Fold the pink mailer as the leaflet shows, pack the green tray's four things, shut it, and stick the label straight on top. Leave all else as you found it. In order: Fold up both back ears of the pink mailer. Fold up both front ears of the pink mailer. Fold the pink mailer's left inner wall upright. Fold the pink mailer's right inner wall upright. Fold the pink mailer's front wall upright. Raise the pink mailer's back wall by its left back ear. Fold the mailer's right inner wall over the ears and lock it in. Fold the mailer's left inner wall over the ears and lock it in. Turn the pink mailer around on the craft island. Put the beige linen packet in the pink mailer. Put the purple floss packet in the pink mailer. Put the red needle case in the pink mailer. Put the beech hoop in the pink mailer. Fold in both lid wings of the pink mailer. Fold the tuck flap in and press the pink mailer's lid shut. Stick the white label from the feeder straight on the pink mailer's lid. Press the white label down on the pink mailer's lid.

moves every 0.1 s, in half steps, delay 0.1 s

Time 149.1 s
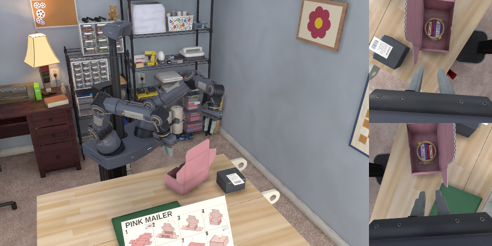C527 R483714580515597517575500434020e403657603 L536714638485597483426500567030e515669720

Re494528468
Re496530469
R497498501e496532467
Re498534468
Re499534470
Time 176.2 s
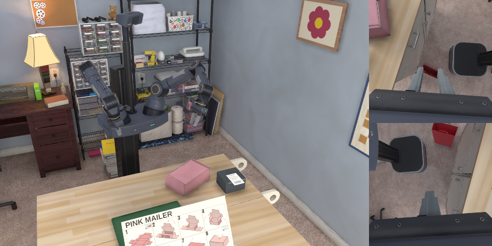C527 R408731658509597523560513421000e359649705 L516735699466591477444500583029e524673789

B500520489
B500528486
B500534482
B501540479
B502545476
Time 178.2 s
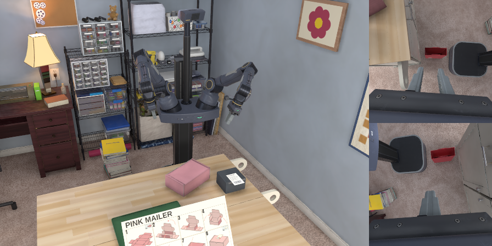C527 R457732715518597517521513403000e433649779 L572735707460591493484500599029e617673786

B502567464
B502563466
B502558469
B502554471
B501548475
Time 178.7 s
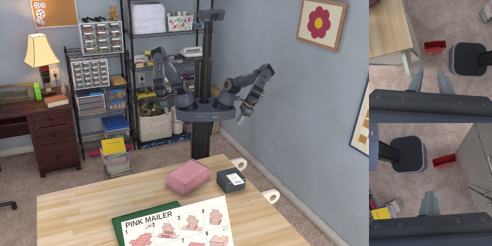C527 R476731728519597515509513401000e460649793 L589735705459591498496500600029e643673778

B501543477
B501536481
B501530484
B500523488
B500517490
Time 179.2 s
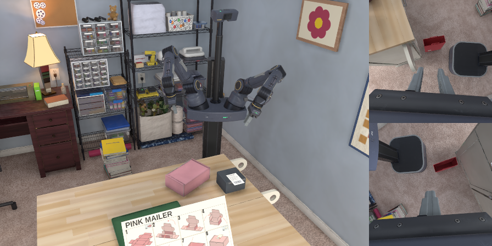C527 R489731734520597513501513401000e477649801 L599735702459591502504500600029e659673771

B500510495
hold
B502503498
B505507495
B509512493
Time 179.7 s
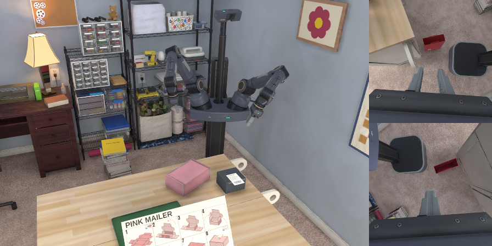C527 R491731735521597513499513401000e482649802 L601735702459591502506500600029e663673769

B512516491
B516521488
B519525484
B522529482
B525533480
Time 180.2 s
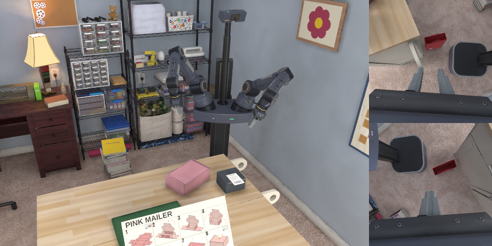C527 R496732731521597512495513401000e489649798 L605735693460591504510500600029e669673758

B529538477
B532541475
B535544473
B536546472
B539549469
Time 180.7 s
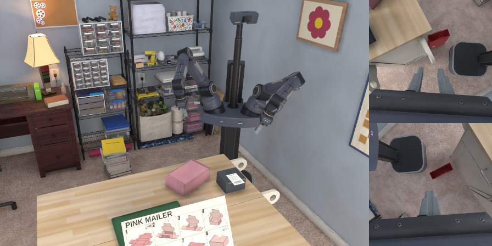C527 R506732721522597510487513402000e505649789 L611735674460591507518500598029e681673733

B541553467
B542554467
B544556466
B546558464
B547559464
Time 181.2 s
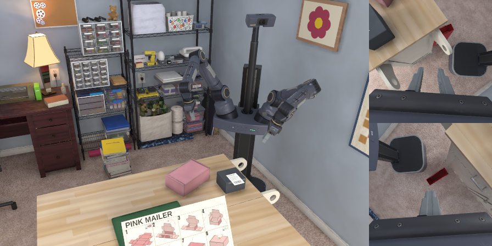C527 R518731707523597507475513404000e525649775 L617735648461591512529500596029e693673698

B547559463
B548561462
B547560463
B548561463
B548560463
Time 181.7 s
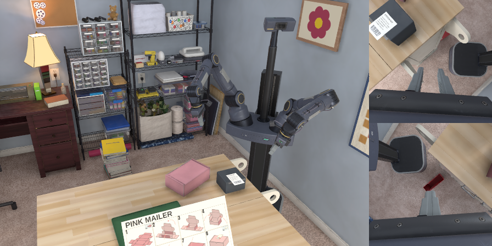C527 R530732689524597504463513408000e546649755 L620735617463591517542500591029e702673657

B547559464
B547560463
B545558464
B544556466
B541552468
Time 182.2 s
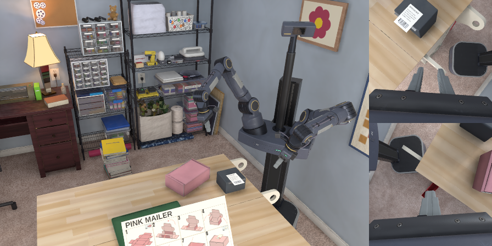C527 R540732669524597501451513414000e564649733 L619735586466591522554500584029e706673615

B540551468
B537547471
B536546472
B532542475
B530539476
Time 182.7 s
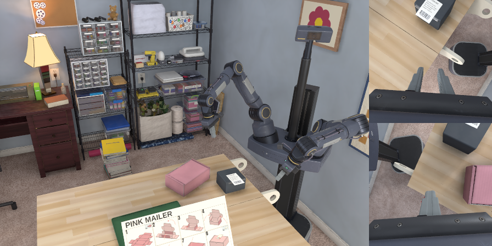C527 R546731652524597498442513420000e576649713 L616735561468591526563500578029e704673580

B526534479
B524531481
B520526484
B517523486
B513518489
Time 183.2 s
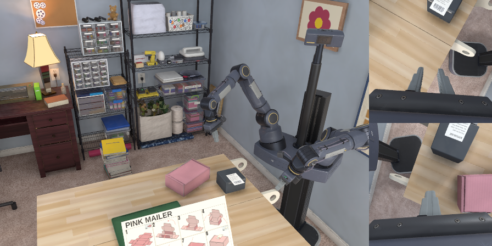C527 R548731641524597497436513424000e584649699 L611735544470591528568500573029e701673556

B510513492
B507508495
hold
hold
hold
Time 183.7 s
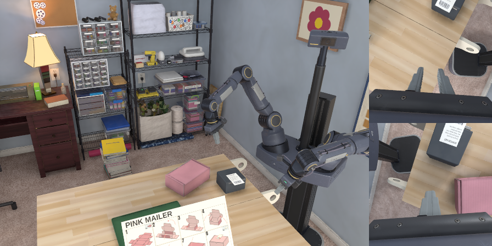C527 R549732636524597496434513426000e586649693 L609735538471591529570500571029e700673548

hold
hold
L478510520
L458520538501498498500
L457524540505492491500
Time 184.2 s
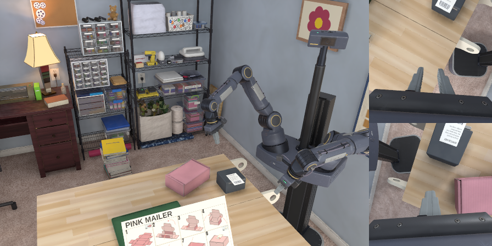C527 R549731636524597496434513426000e586649693 L608736540471591529570500571029e699673548

L471518530510484482500
L480512523514478477500
L482510521517476476500
L485510520518476477500
L486510523520476477500
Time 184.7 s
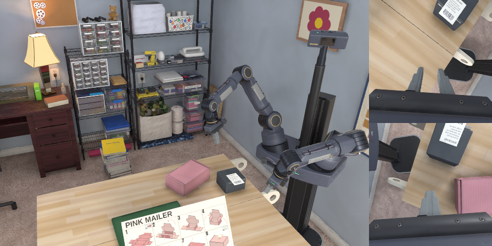C527 R549732637524597496434513426000e586649693 L599741548481592534558483580029e686676549

L483508524522474478500
L484508522523476480500
L484508522523476480500
L484508522525476483500
L482506523527476484500
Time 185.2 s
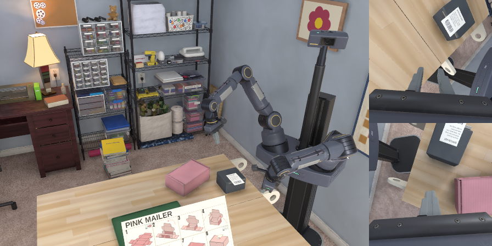C527 R549732637524597496434513426000e586649693 L595743553490587548533457584029e675682550

L482506523526476486500
L480506523527476488500
L480506521527474488500
L480506521528476491500
L480506523530476493500
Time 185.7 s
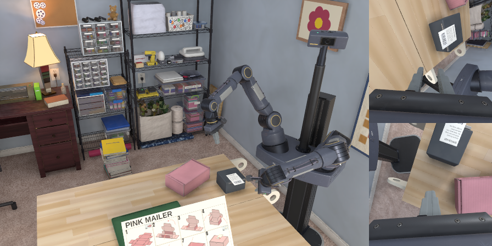C527 R549732637524597496434513426000e586649694 L589745559488575565508435576029e669690549

L480504523530476493500
L478502520529476495500
L478504520530476498500
L476506521530476499500
L470510526523482499500
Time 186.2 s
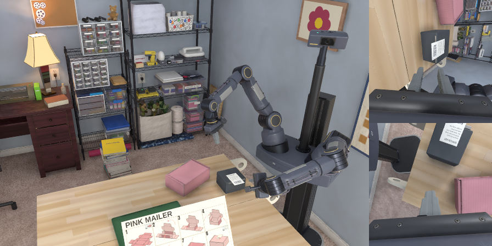C527 R549732637524597496434513426000e586649694 L583747565477556579489417555029e669698546

L467512529513488500500
L478510522
L493502508502498501500
L502500501
hold
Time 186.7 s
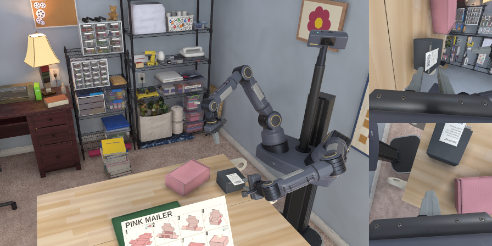C527 R549732637524597496434513426000e586649694 L577749570470547583484412544029e668703546

L503502505e503512497
L500518519505498504500e505526491
L496536537513496506500e510536491
L494544549516496508500
L492542550515496507500
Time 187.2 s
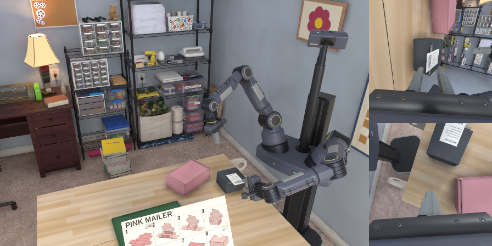C527 R549732637524597496434513426000e586649694 L577753573467543584485410540029e669707544

L484528554511496506500
L481520557
L485508544502498501500
L492502523
hold
